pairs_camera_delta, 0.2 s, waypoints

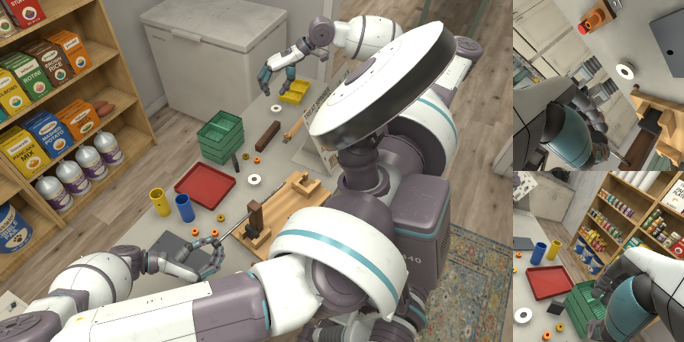R 67 -295 1244, -15 67 72, -98 -3 -18, 34, tips 21 31 153, 33 85 155, 9 85 154. L -131 228 1028, 70 -52 48, -62 -78 6, 17, tips 22 -38 153, 33 -73 154, 8 -78 155. Base. Camera 1907, -6 -65 -76

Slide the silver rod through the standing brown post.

R: position x=+0 y=+0 z=+0 thumb thumb_x=+0 thumb_y=+0 thumb_z=+0 index index_x=+0 index_y=-1 index_z=+0 middle middle_x=+0 middle_y=+0 middle_z=+0 | L: position x=+4 y=-4 z=+3 rotation rx=+0.2 ry=+0.0 rz=-0.3 grip=-14 thumb thumb_x=+1 thumb_y=-19 thumb_z=-6 index index_x=-2 index_y=+9 index_z=-3 middle middle_x=+0 middle_y=+11 middle_z=-4 | base forward=+0 left=+0 turn_left=+0.0
